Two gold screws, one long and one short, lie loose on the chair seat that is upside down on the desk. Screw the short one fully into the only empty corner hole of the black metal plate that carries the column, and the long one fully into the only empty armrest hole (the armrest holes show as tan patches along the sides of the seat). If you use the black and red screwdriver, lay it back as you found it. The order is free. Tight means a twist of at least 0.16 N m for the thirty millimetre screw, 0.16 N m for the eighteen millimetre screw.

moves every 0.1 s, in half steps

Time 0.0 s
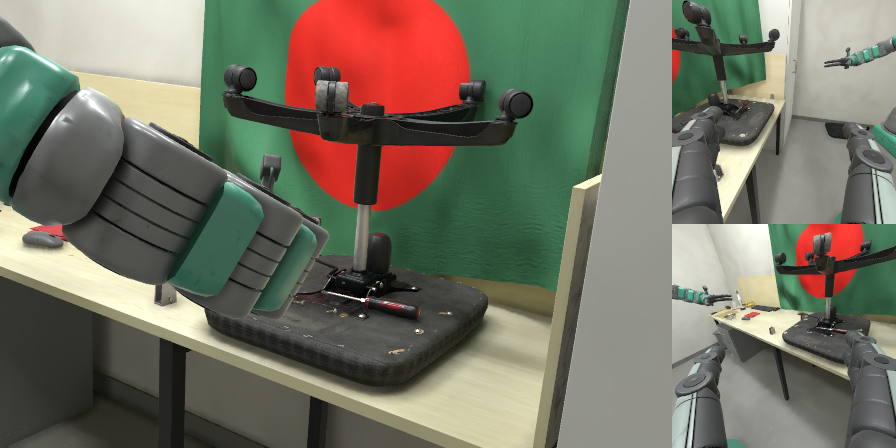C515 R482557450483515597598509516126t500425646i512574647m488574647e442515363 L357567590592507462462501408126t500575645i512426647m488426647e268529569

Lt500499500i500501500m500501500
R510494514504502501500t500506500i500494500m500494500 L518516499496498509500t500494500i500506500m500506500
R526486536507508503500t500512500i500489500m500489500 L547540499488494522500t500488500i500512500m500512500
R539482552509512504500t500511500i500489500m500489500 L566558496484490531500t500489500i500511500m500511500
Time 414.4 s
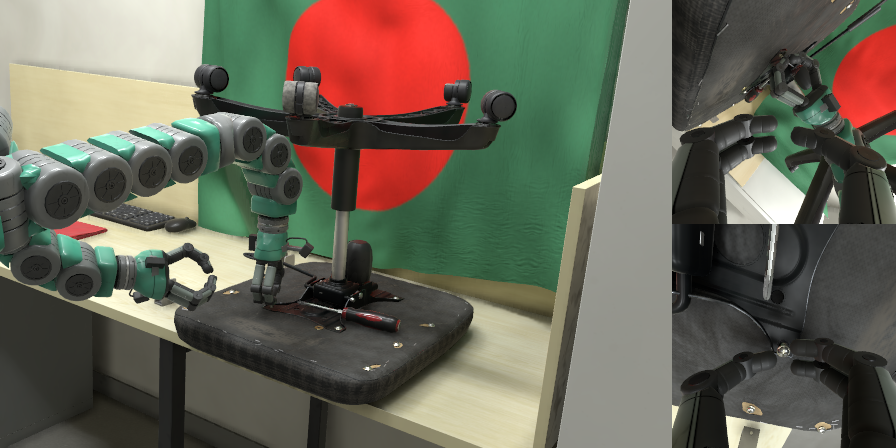C515 R478632588500600500478500402014t500484629i512515630m488514631e439553540 L454612563589513544473437573012t500515629i512486630m488486630e378547509

R500500500500492500500t500499500
R498500498502452498500
R499500494503408496500
R499498494503382496500
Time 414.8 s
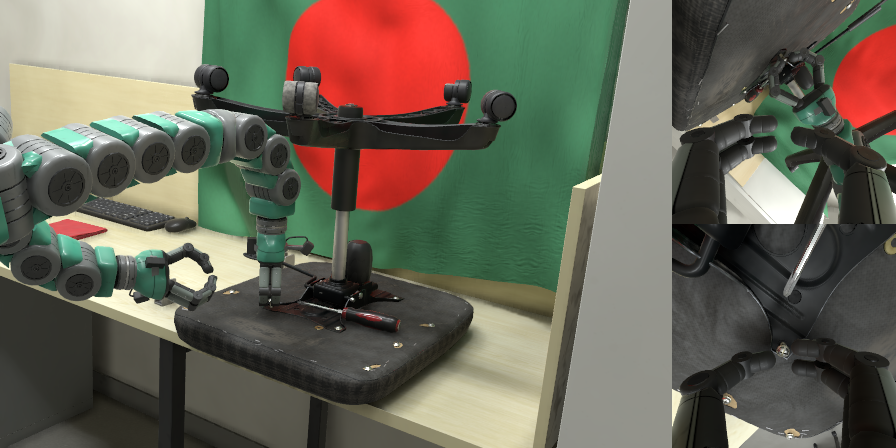C515 R478632587502600501521501402015t500483629i512515630m488515631e440548538 L454612563589513544473437573012t500515629i512486630m488486630e378547509

R503498494501376494500
R505500497499376494500
R505498495499376494500
R507500497499376494500
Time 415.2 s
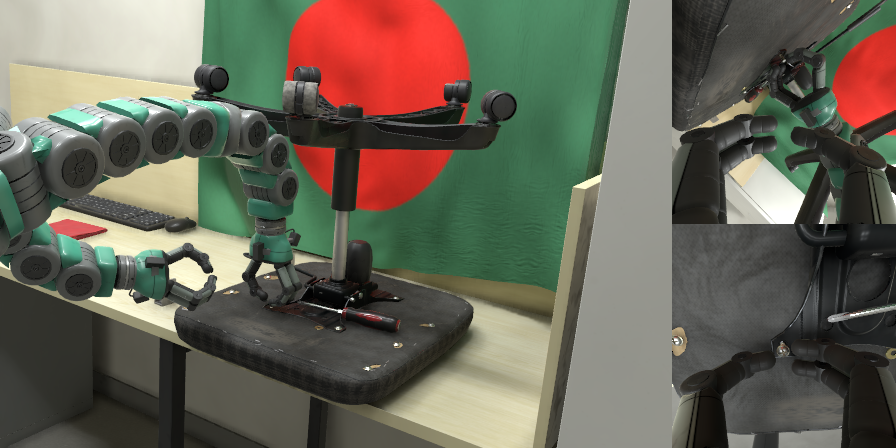C515 R479632587504600503588498453015t500483629i512515630m488515631e443542535 L454612563589513544473437573012t500515629i512486630m488486630e378547509

R506500499498376491500
R504502499496376491500
R506500501496378491500
R507498503496378491500
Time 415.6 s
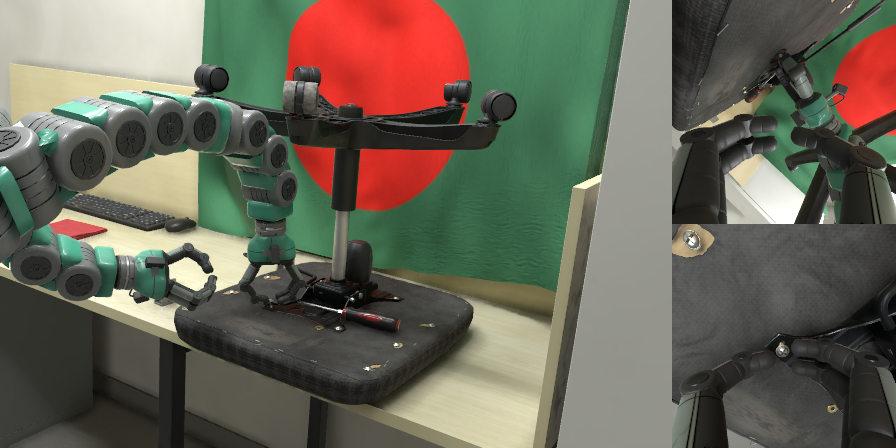C515 R480632587507600505596492527015t500483629i512515630m488515631e444539533 L454612563589513544473437573012t500515629i512486630m488486630e378547509

R505498505494376491500
R503498505492376488500
R501498504492376488500
R501500506492378488500
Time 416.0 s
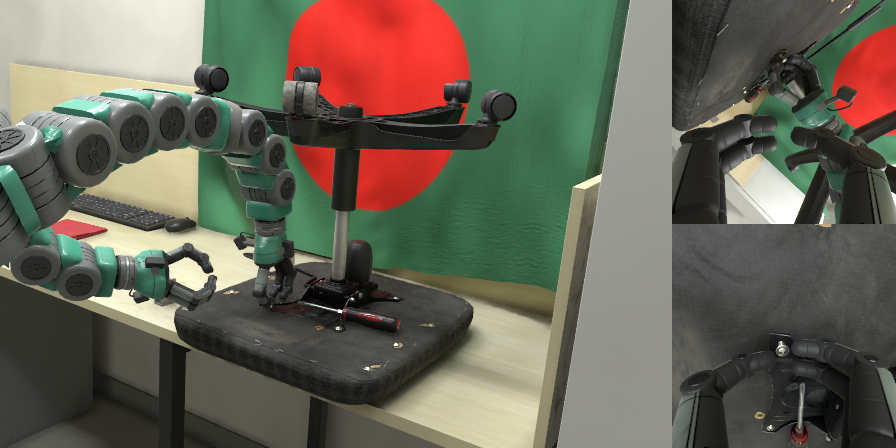C515 R481632588510599507530490595015t500483629i512515630m488515631e445538533 L454612563589513544473437573012t500515629i512486630m488486630e378547509

R501500506490378488500
R499500506488376488500
R497500506488376489500
R495500505488378489500
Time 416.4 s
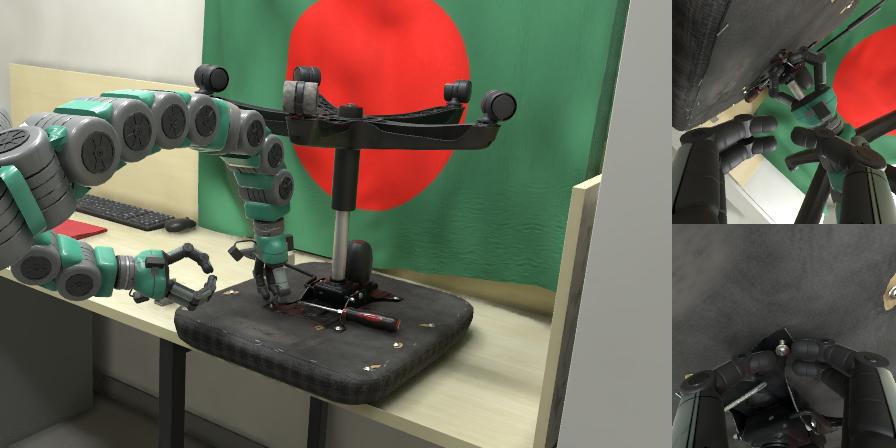C515 R481632589511599509446499584015t500483629i512515630m488515631e444538532 L454612563589513544473437573012t500515629i512486630m488486630e378547509

R495500503486378489500
R495500503486378489500
R493502503486378489500
R494502499486378489500
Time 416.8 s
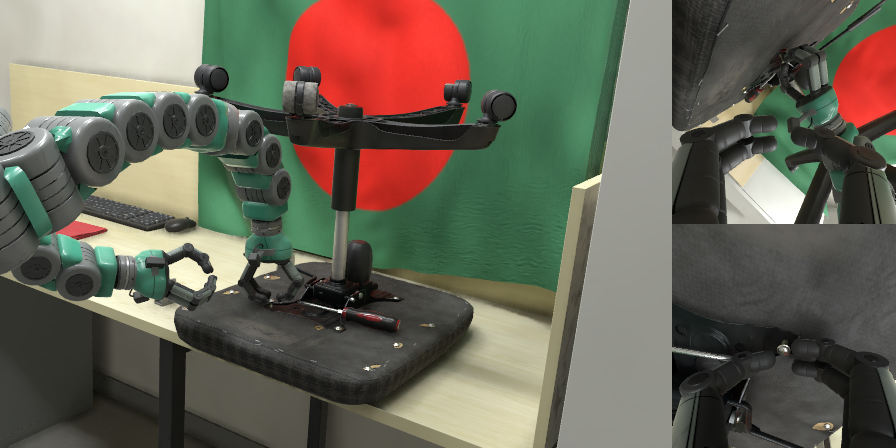C515 R479632590512599508401510513015t500483629i512515630m488515631e444539532 L454612563589513544473437573012t500515629i512486630m488486630e378547509

R492502498486376489500t500503500i500498500m500497500
R496502497485378491500t500506500i500495500m500495500
R496502497487386491500m500495500
R496500497493426495500t500504500i500495500m500495500
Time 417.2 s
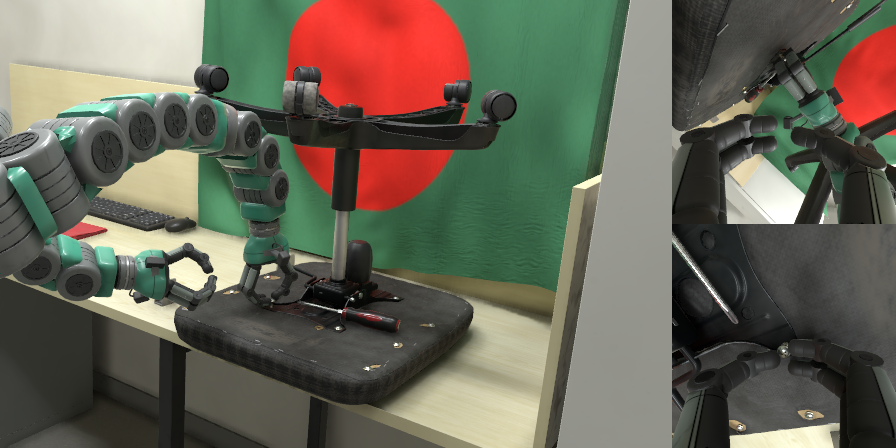C515 R479633589511599509424514436006t500488629i512512631m488510631e444539532 L454612563589513544473437573012t500515629i512486630m488486630e378547509

R498500500498480498500t500498500i500501500m500495500
R502502502505546505500m500495500
R506502503511596508500t500501499i500498499m500499499 Le498498508
R506498503512620511500t500504498i500496498m500499498
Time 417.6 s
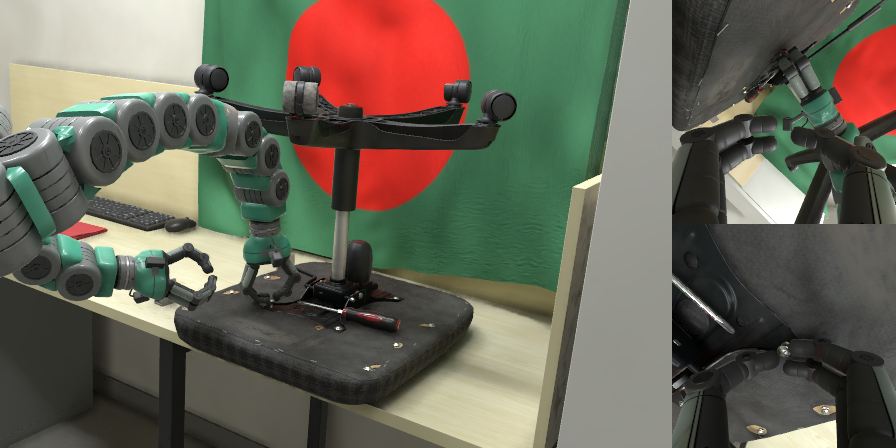C515 R479633589511599509405513471005t500488629i512512630m488506630e444539532 L454612563589513544472437573012t500515629i512486630m488486630e377547509

R506498501514624511500t500505498i500495498m500499498
R506500501514626511500t500503499i500496499m500500499
R506500499514626511500
R507500497514626511500
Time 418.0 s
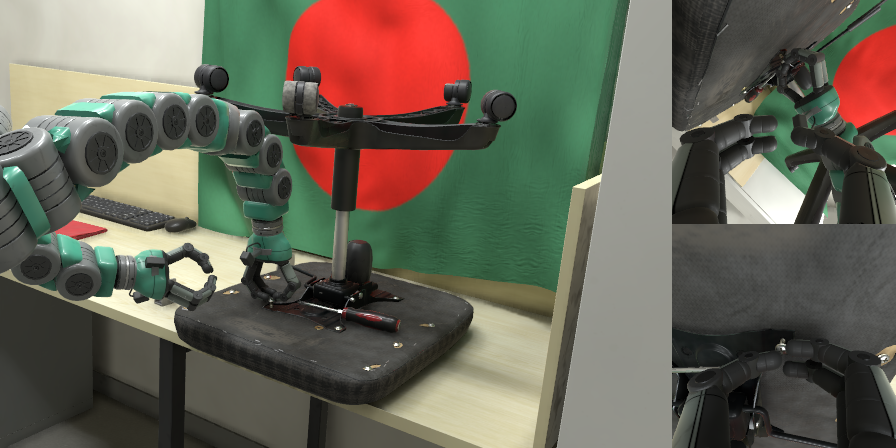C515 R480632590511599509417504556002t500489629i512510630m488506629e444538533 L454612563589513544473437573012t500515629i512486630m488486630e377546510

R505502495514626511500i500498500
R503502493514626511500
R502502492514626511500
R500504492514626511500
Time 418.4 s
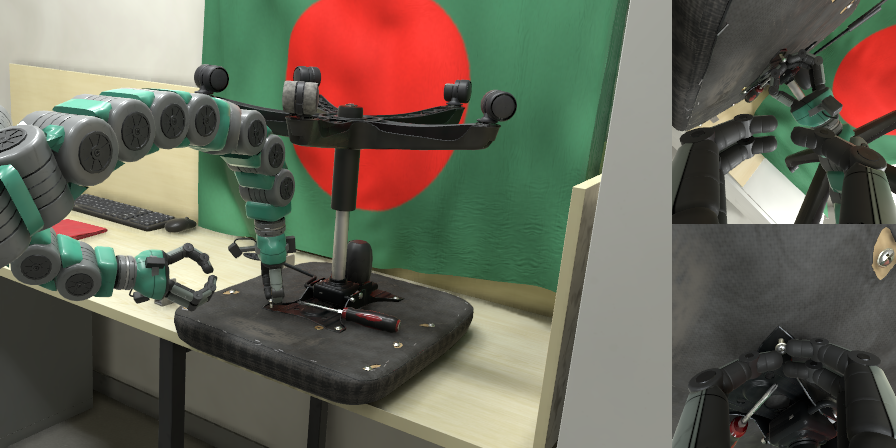C515 R481632589511599509491492599001t500490628i512510630m488506629e444538532 L454612563589513544473437573012t500515629i512486630m488486630e377546510

R497504493514626511500 L500500500
R497504493514626511500
R495504495514626511500
R494504497514624511500
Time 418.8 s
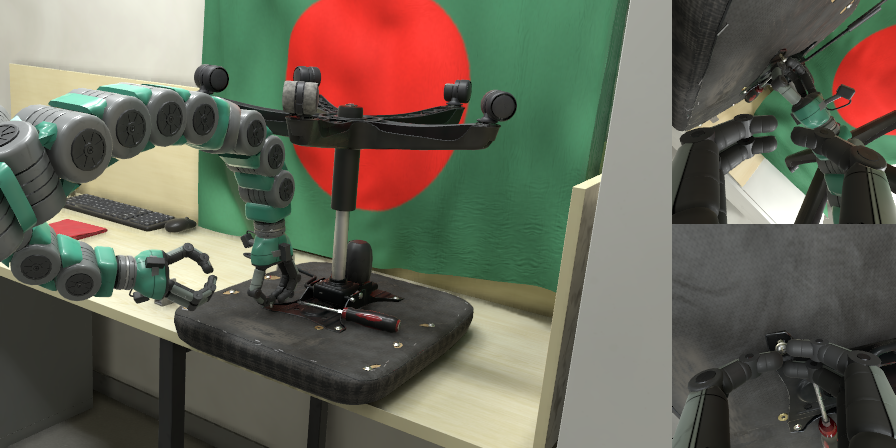C515 R481632587511599509572486568001t500490628i512510630m488506629e444537531 L454612563589513544473437573012t500515629i512486630m488486630e377546510

R492502498512622511500
R492502500512620511500
R491502502513620509500
R493502505515620509500
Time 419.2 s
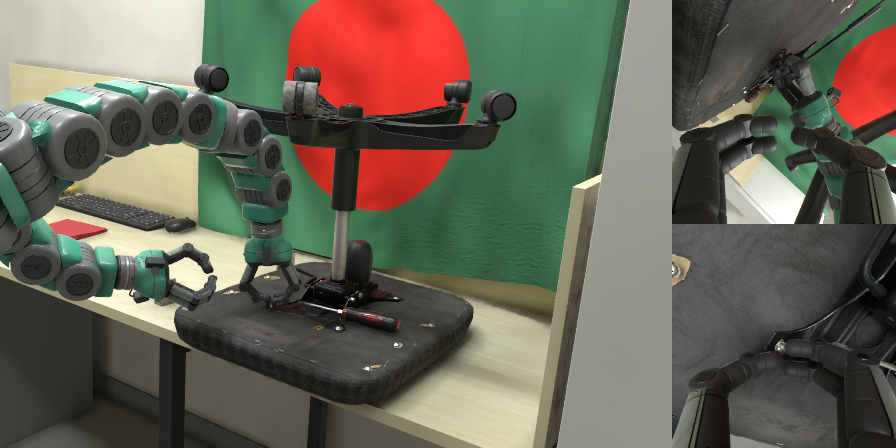C515 R480632586511599508599489500000t500490628i512510630m488506629e443536531 L454612563589513544473437573012t500515629i512486630m488486630e377546510

R493502507515620509500
R494502509515620509500
R496502509513620509500
R498502510514622511500
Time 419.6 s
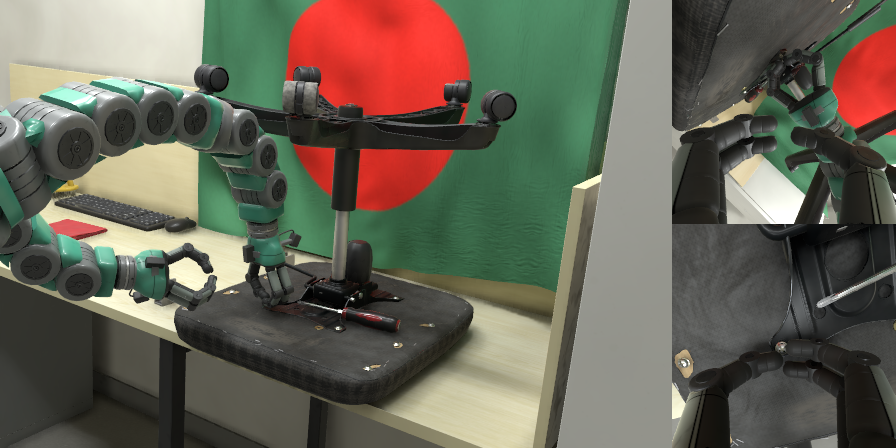C515 R478633587511599508558500418001t500490628i512510630m488506629e441536532 L454612563589513544473437573012t500515629i512486630m488486630e377546510

R500502510514624511500t500501500i500497499m500499500
R502502509511594508500i500498499m500500501
R503500507506546503500t500497500i500501500m500504501
R506500503498480498500t500494501i500504501m500508501
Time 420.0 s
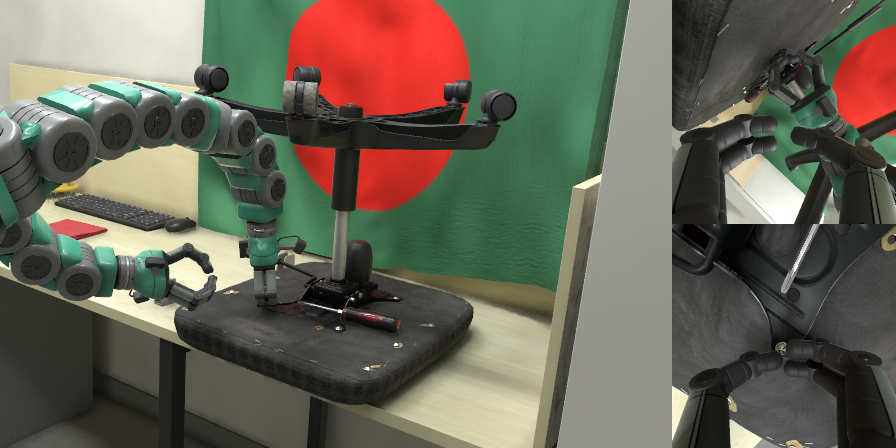C515 R477633588511599508509507401001t500490628i512510629m488507630e440537532 L454612563589513544473437573012t500515629i512486630m488486630e377546510

R506500499491422492500i500505501m500508501
R507500497488388489500t500495501
R505500495486380489500
R505500497485380491500
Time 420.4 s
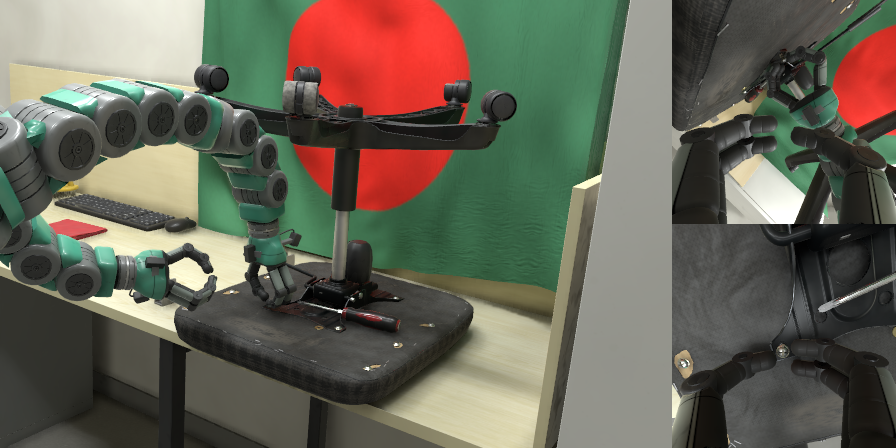C515 R479633587512599508576496435014t500484629i512515630m488514631e441536532 L454612563589513544473437573012t500515629i512486630m488486630e377546510

R507502497485380491500m500501500
R506500499487380491500
R506500501488378489500
R506500501488380489500t500501500
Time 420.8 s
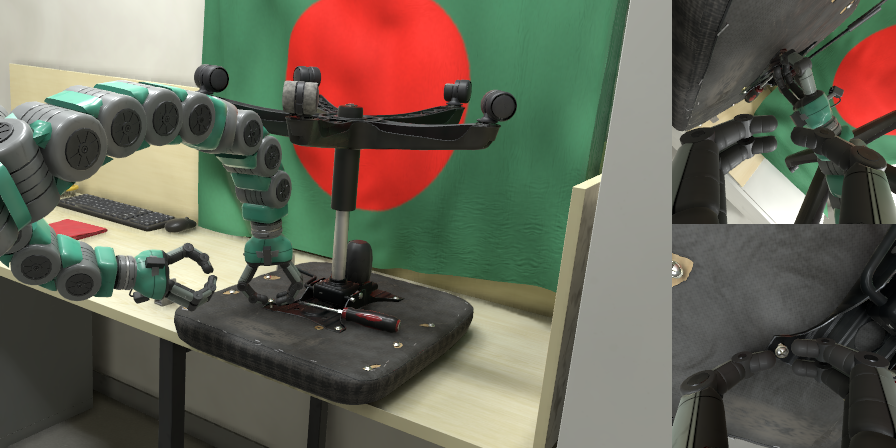C515 R480633587511599509598488514015t500483629i512515630m488515631e443536532 L454612563589513544473437573012t500515629i512486630m488486630e377546510

R506500503486380489500
R506498503486378489500
R503498505486378489500
R503498507486376489500
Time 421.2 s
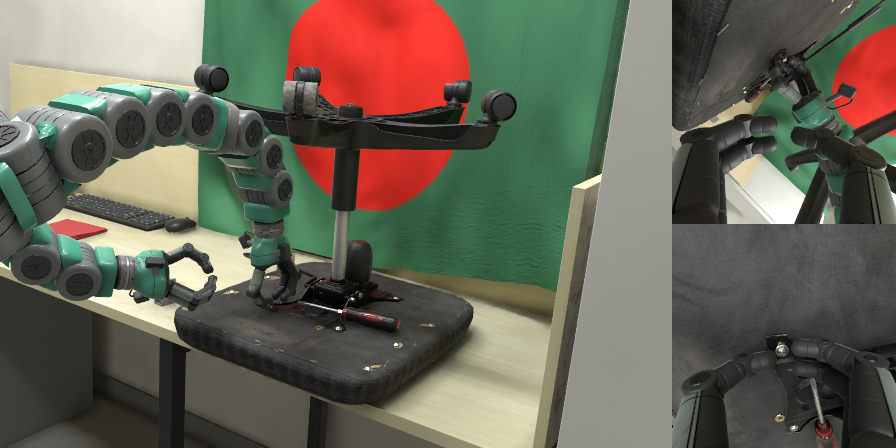C515 R481632587511599509561486578014t500484629i512515630m488515631e444537532 L454612563589513544473437573012t500515629i512486630m488486630e377546510

R501500506486374489500
R501500506485374491500
R499498506486374489500
R497498506486376489500
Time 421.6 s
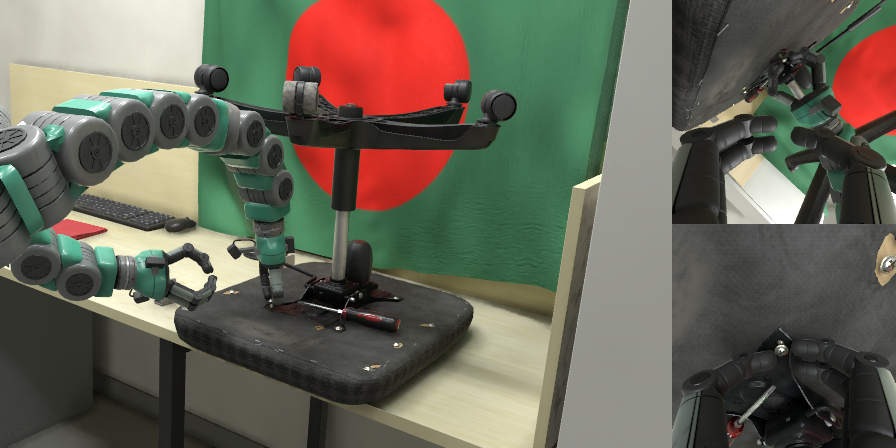C515 R481632589512599509466496594014t500484629i512515630m488515631e444538533 L454612563589513544473437573012t500515629i512486630m488486630e377546510

R495500503486374489500
R495500505486374489500
R496500501486374489500
R494500501486374489500
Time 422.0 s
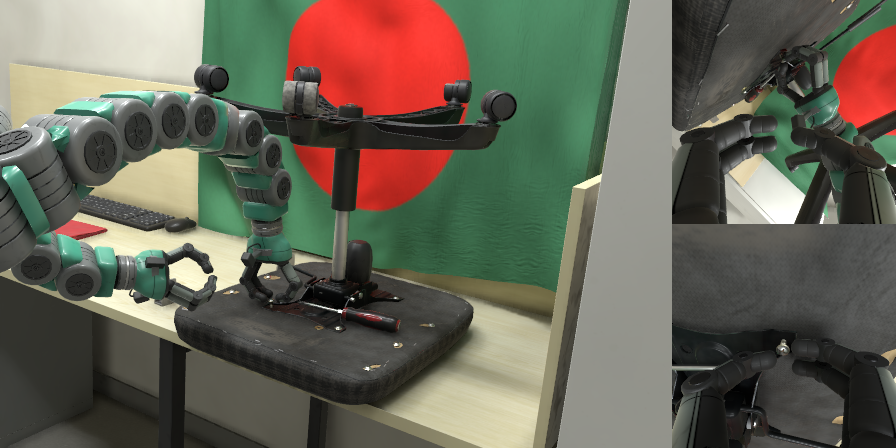C515 R480632590511599509406508533014t500484629i512515630m488515631e444538533 L454612563589513544473437573012t500515629i512486630m488486630e377546510

R494502499486374489500
R494502499486374489500
R494502497486374489500
R494500497485388491500
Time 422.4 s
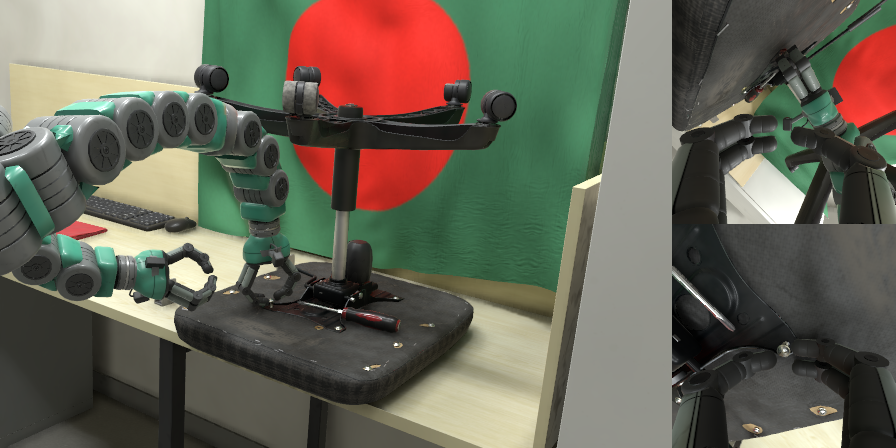C515 R479633589511599509416514447014t500484629i512515630m488515631e444538532 L454612563589513544473437573012t500515629i512486630m488486630e377546510

R496500497491434494500
R498500500496476497500
hold
hold
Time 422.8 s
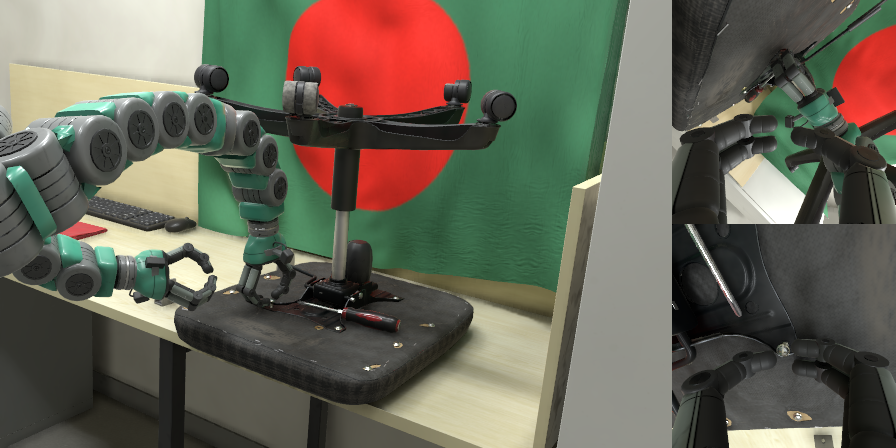C515 R478633589512599508428514432014t500484629i512515630m488515631e443539532 L454612563589513544473437573012t500515629i512486630m488486630e377546510

R502502500502502502500t500504500i500496500m500496500
R502502500504510503500t500505500i500495500m500495500
R504502501507552505500i500495500m500495500
R504500503511596508500t500504500i500499500m500495500
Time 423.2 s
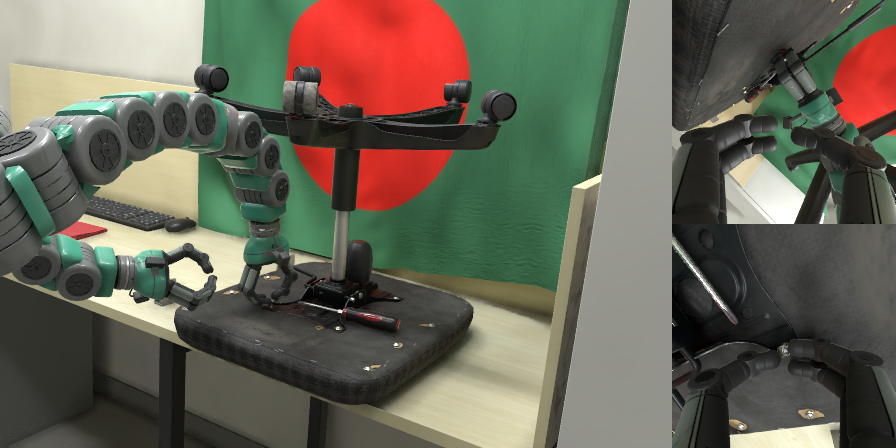C515 R479633589511599509414514451006t500488629i512512631m488510631e444538531 L454612563589513544473437573012t500515629i512486630m488486630e377546510

R506500503512620511500t500498500i500501500m500495500
R506500501512624512500m500495500
R506502499514626513500t500501499i500497499m500499499
R509500498514626511500t500504498i500496498m500499498
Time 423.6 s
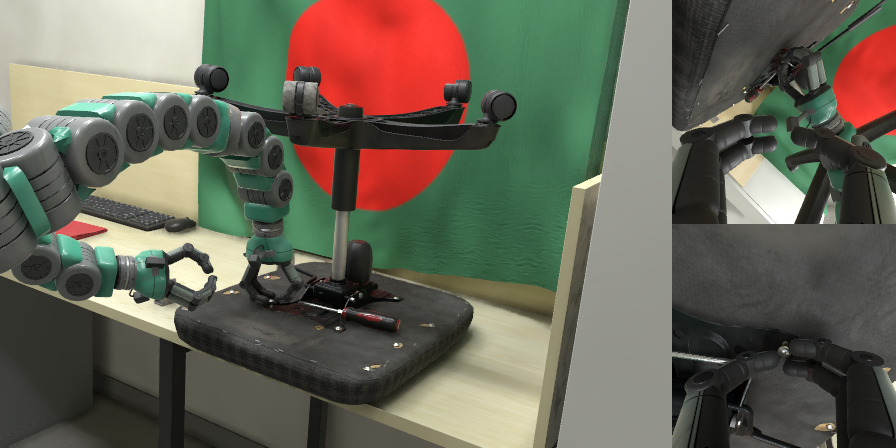C515 R480633590510599509407506536005t500488629i512512631m488506630e445539532 L454612563589513544473437573012t500515629i512486630m488486630e377546510

R506498499512626511500t500505498i500495498
R505500497512626511500m500499499
R505502495514626511500t500502500
R503502494514626511500
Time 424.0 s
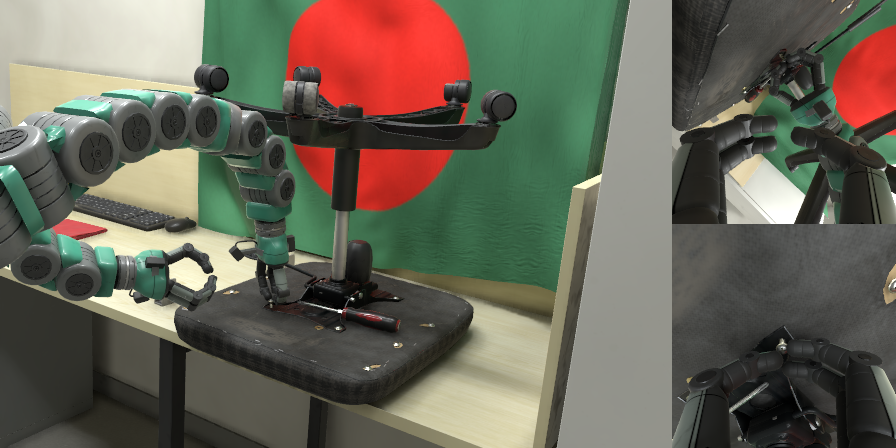C515 R481632589511599509459496591001t500490628i512511630m488506629e445538532 L454612563589513544473437573012t500515629i512486630m488486630e377546510

R500504492512626511500
R499504494512626511500i500498500
R497504493514626511500
R495504495514626511500
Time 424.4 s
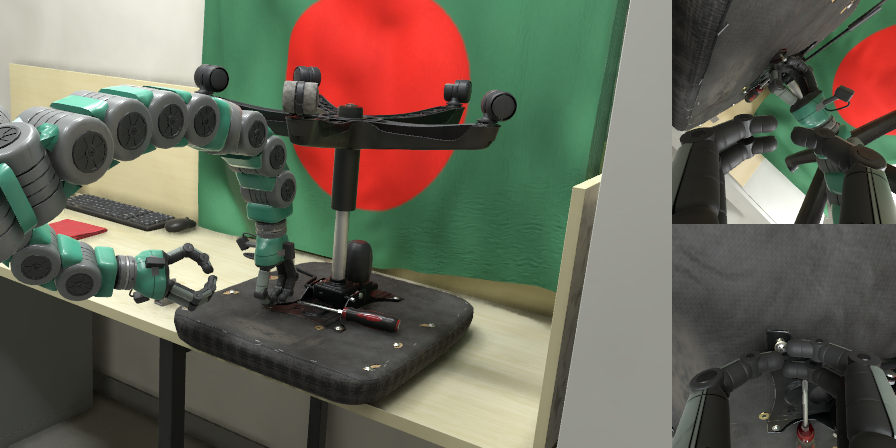C515 R482632587511599509555487582000t500491628i512510630m488505629e445537532 L454612563589513544473437573012t500515629i512486630m488486630e377546510

R493504497512624511500
R492504498512622511500t500501500i500497499
R491504502514620511500
R491504504515620509500
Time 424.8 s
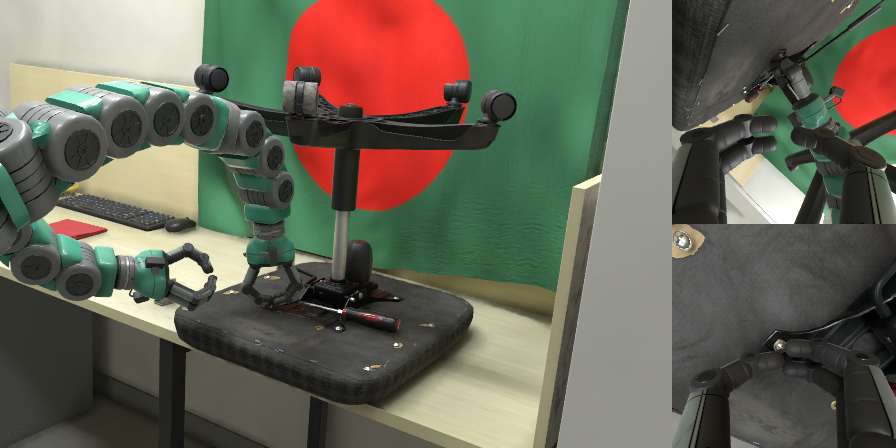C515 R481633586510599509597488521000t500491628i512509630m488505629e444536531 L454612563589513544473437573012t500515629i512486630m488486630e377546510

R493504507513620509500
R494502509512620511500
R496502511512620511500t500502500m500499500
R497502514512620511500
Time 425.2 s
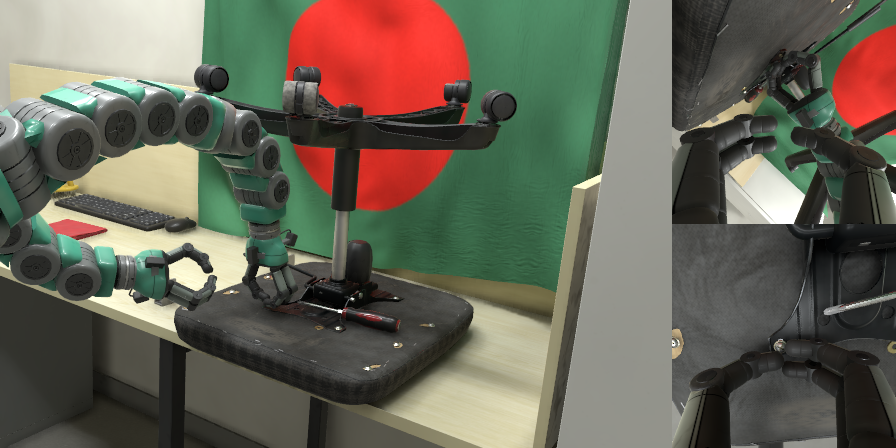C515 R478633586510599509574498433000t500492628i512510630m488505629e442536531 L454612563589513544473437573012t500515629i512486630m488486630e377546510

R499502514513622509500
R504502513515624509500t500502499i500496498m500498499
R506502511511594508500t500501499i500496499m500500499
R509502508506546503500t500497501i500500501m500505501
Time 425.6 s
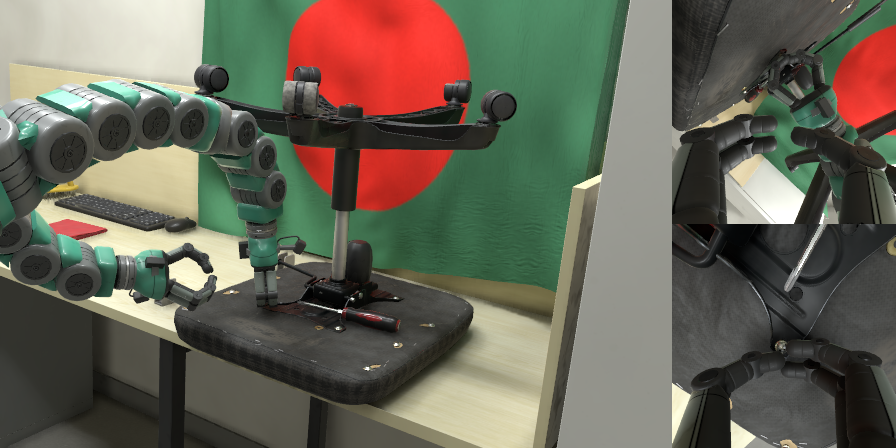C515 R477633587510599509510508401000t500492627i512510629m488504628e440537532 L454612563589513544473437573012t500515629i512486630m488486630e377546510

R509502504498482498500t500493502i500504501m500510502 L500500502
R512500500491422492500t500492502i500505501m500510502
R513500498488388489500t500491502i500505501
R509502496486378489500t500494502 L500500500
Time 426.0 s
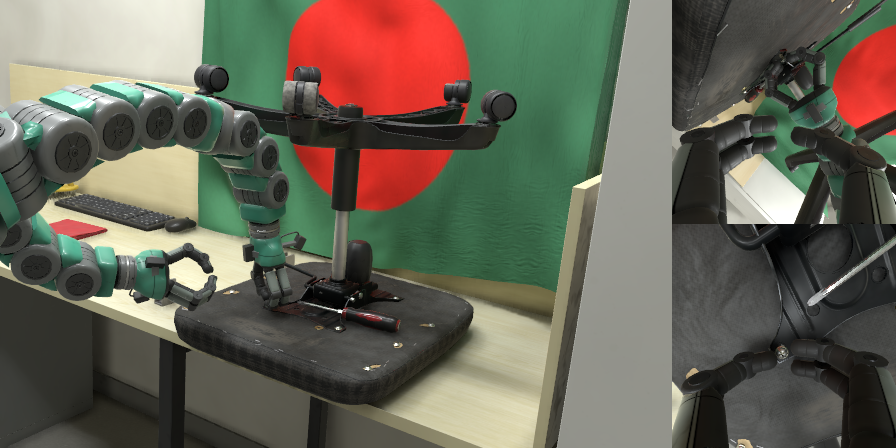C515 R479633587511599509560500420014t500484629i512515630m488514631e441537532 L454612564589513544473437573012t500515629i512486630m488486630e377546510

R505502497487380491500t500496501i500501500
R507500497487380491500t500500501 L500500498
R506498499488378489500t500502500
R506498501488380489500
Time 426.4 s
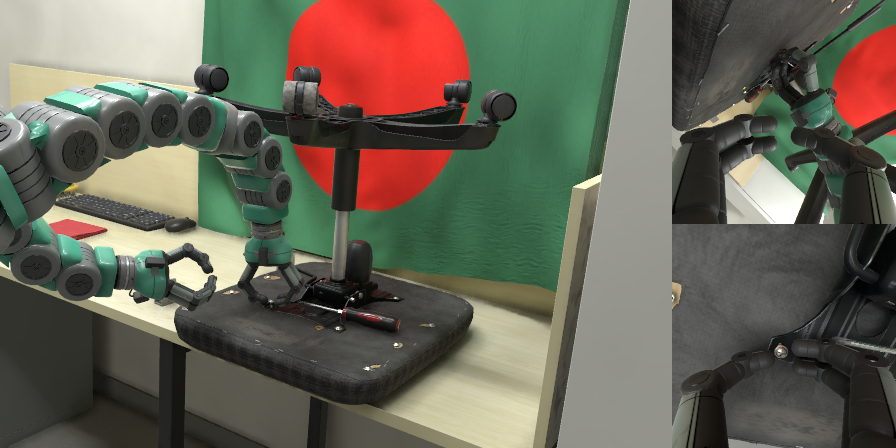C515 R480633587511599509599490493015t500483630i512515630m488515631e443537532 L454612563589513544473437573012t500515629i512486630m488486630e377546509

R506500501488380489500
R506500503488380489500
R506500503488380489500
R503498505486378489500
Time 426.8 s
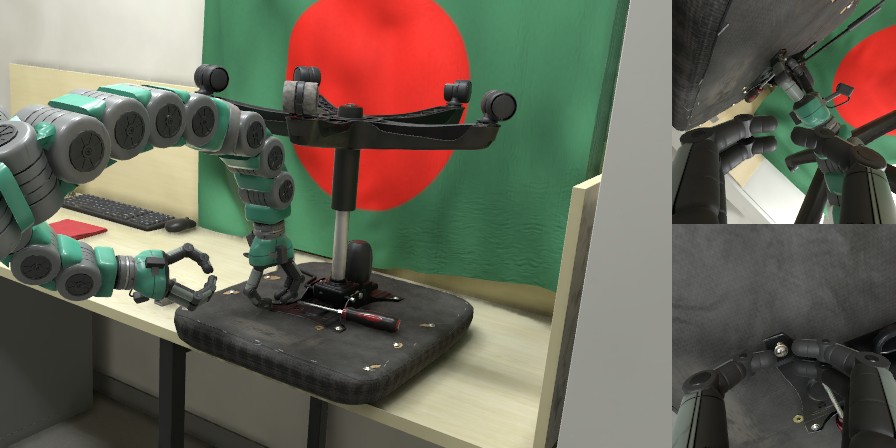C515 R481633587511599509570486570014t500484630i512515630m488515631e444537532 L454612563589513544473437573012t500515629i512486630m488486630e377546509

R503498507486376489500
R503498507486374489500
R499500506488374489500
R497500506488374489500
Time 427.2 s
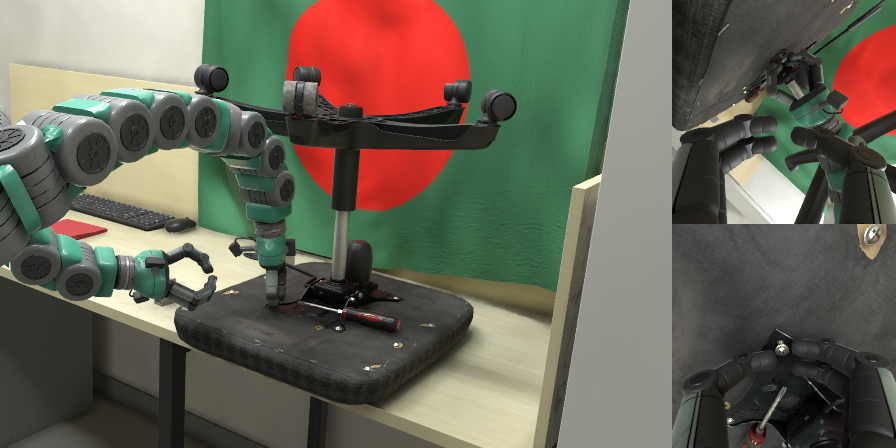C515 R481633589511599509488492599014t500484630i512515630m488515631e444538532 L454612563589513544473437573012t500515629i512486630m488486630e377546509

R497500506486374489500
R497500506486374489500
R495500503486374489500
R494500501488374489500
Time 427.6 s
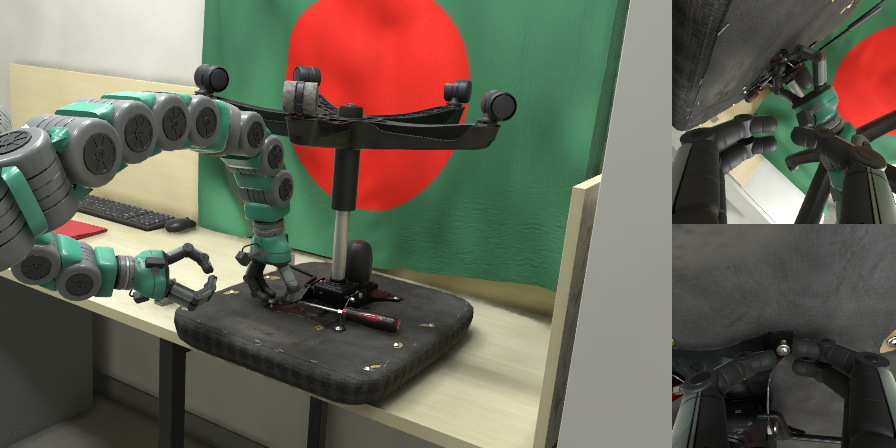C515 R480633590511599509415505553014t500484630i512515630m488515631e444539533 L454612563589513544473437573012t500515629i512486630m488486630e377546509

R494500501488374489500
R494500501486374489500
R494500499486374489500t500504500i500497501m500496500
R492502498486374489500t500505500i500495501m500495500
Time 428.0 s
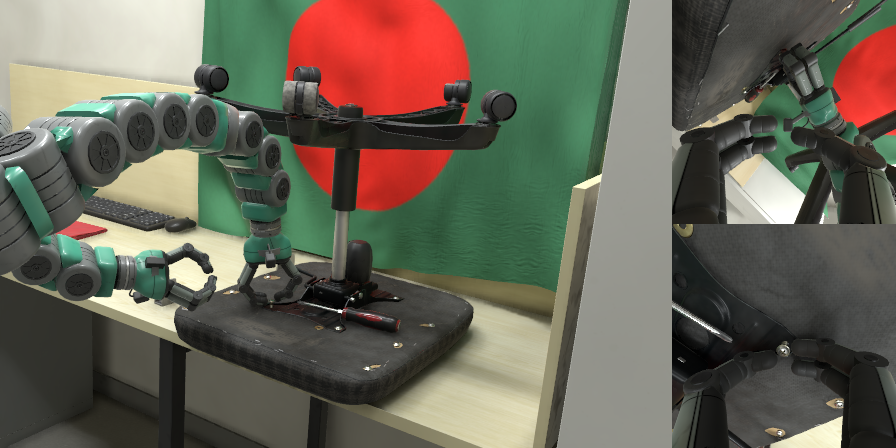C515 R479633589511599509406513467011t500486630i512514631m488513631e444539532 L454612563589513544473437573012t500515629i512486630m488486630e377546509

R497502495488388489500i500495500m500495500
R498500498493434495500t500504500i500494500m500495500
R500500498500492500500t500499499i500499499m500495500
R502500502507556505500t500498499m500495500
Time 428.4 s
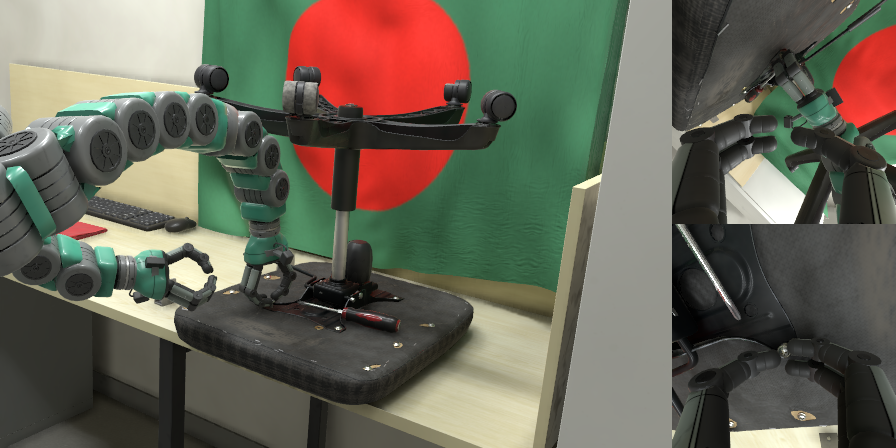C515 R479633589511599509425514435005t500488630i512511632m488508631e444539531 L454612563589513544473437573012t500515629i512486630m488486630e377546509

R504500503511602508500t500502498i500497498m500499499
R506500503512622511500t500504498i500495498m500499498
R506500503514626511500t500505498
R508500502514626511500t500502500
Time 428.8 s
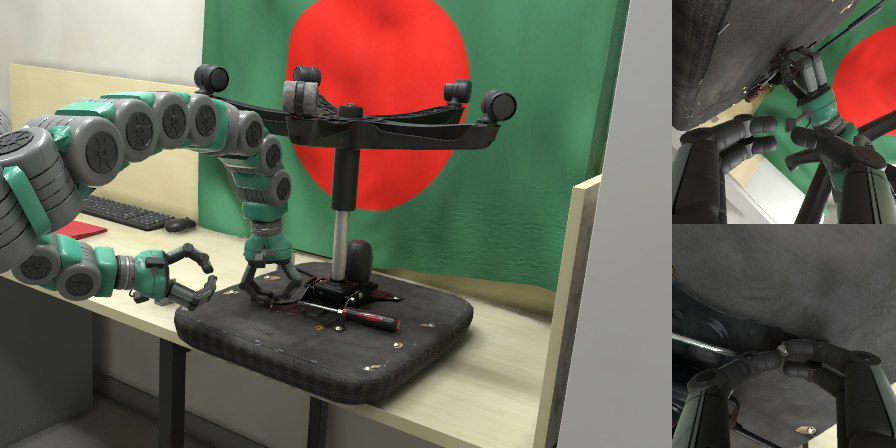C515 R480632590511599509402509519001t500490629i512510630m488506629e444538532 L454612563589513544473437573012t500515629i512486630m488486630e377546509

R508502500514626511500t500502499
R509502496514626511500i500497500
R507502495514626511500
R505502493514626513500 L500500500
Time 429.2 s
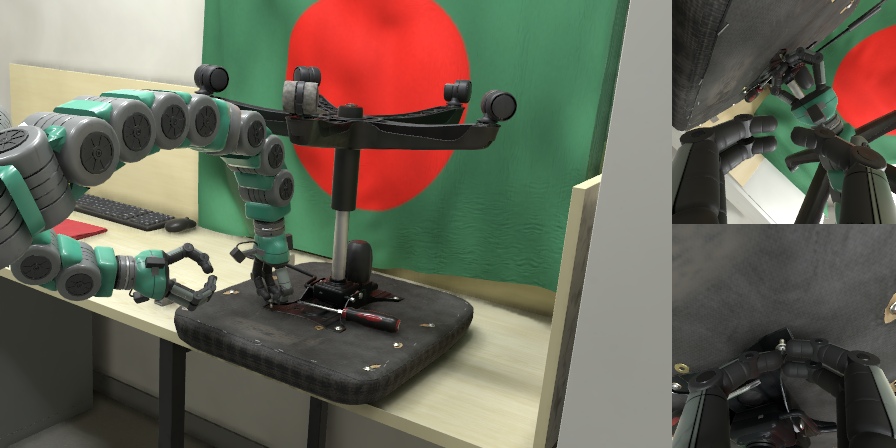C515 R481632589511599509453497588001t500490629i512510630m488506629e444538532 L454612563589513544473437573012t500515629i512486630m488486630e377546509

R503504493512626511500
R502504492512626511500
R499504494514626511500
R499504494514626511500
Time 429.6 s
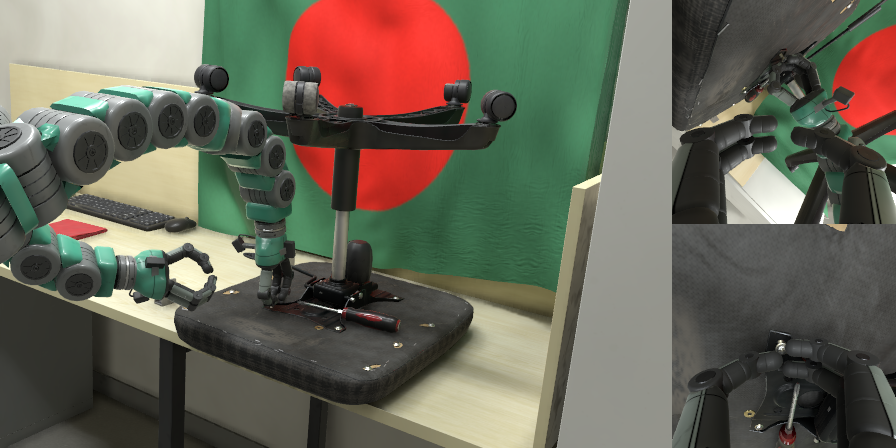C515 R481632588510599509540487591001t500490628i512509630m488506629e444537532 L454612563589513544473437573012t500515629i512486630m488486630e377546509

R497504495514626511500
R494504497512622511500
R494504499512622511500
R494504501512620511500t500502500
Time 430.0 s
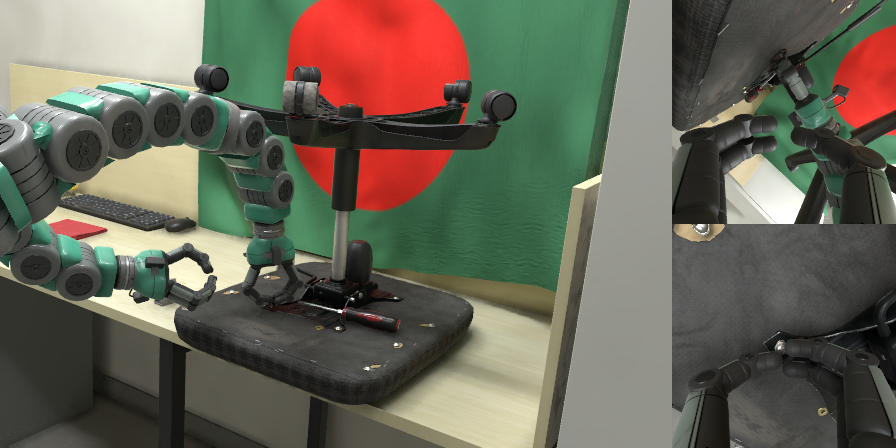C515 R481633586510599509592487538000t500490628i512509630m488506629e444537531 L454612563589513544473437573012t500515629i512486630m488486630e377546509

R493504503513620509500
R495504505513620509500
R495502507514620511500
R497502507514620511500
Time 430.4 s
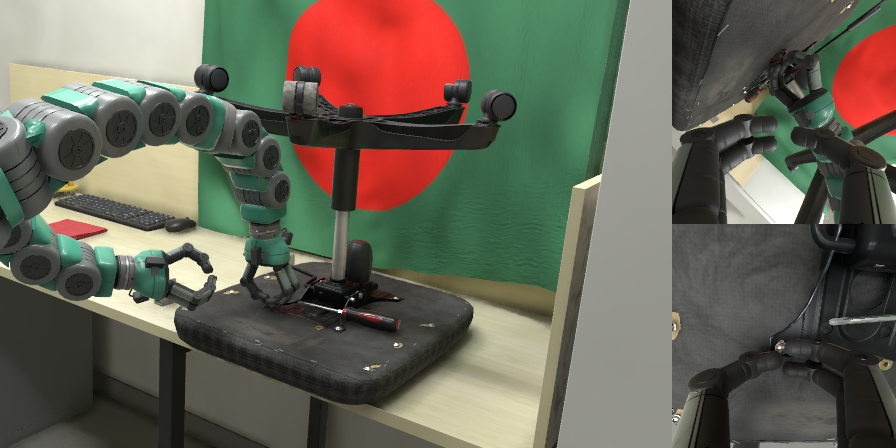C515 R479633586510599509584496446000t500490628i512509631m488506629e442536531 L454612563589513544473437573012t500515629i512486630m488486630e377546509

R498502510512622511500
R500502510512624511500
R502502511513622509500
R504502509509584506500t500500499i500498500m500502501
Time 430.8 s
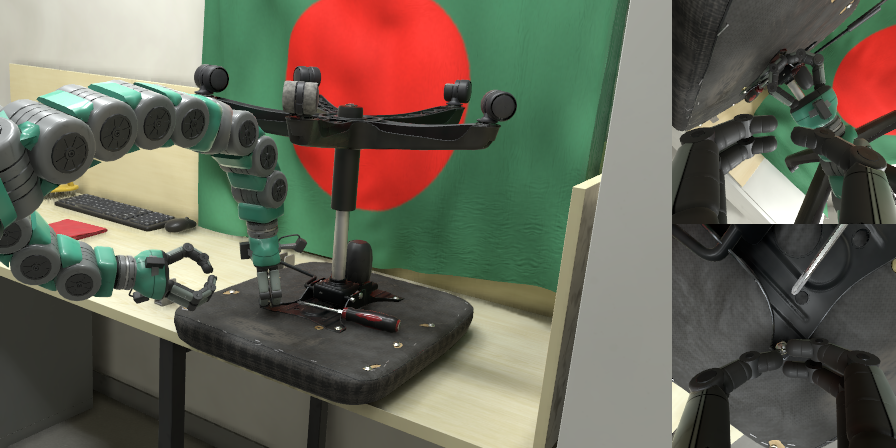C515 R478633587510599509525506403000t500490629i512510630m488506629e440537532 L454612563589513544473437573012t500515629i512486630m488486630e377546509

R505502505506538503500t500497500i500502500m500505501
R506502503502508500500t500494501i500504501m500508502
Rt500494501i500505501m500508501
Rt500495501
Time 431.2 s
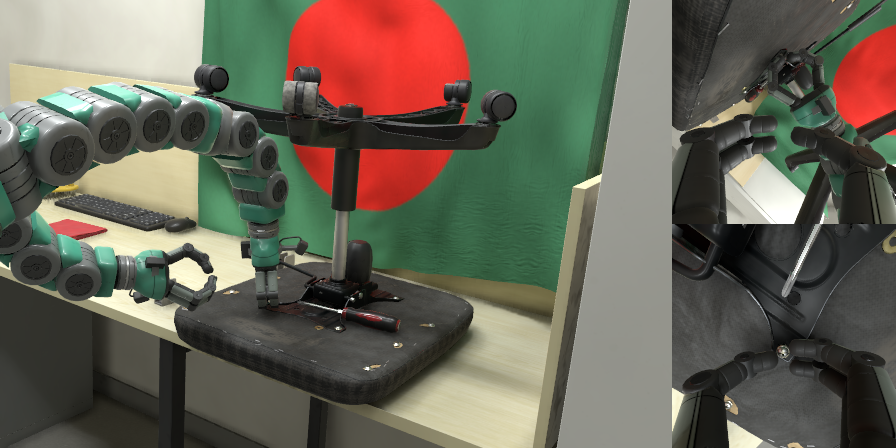C515 R478633588511599509508508401012t500485629i512514631m488514631e440538532 L454612563589513544473437573012t500515629i512486630m488486630e377546509

R502500500t500498500
R500500500500496500500m500501500
R500500498494460497500
R501500494489412492500
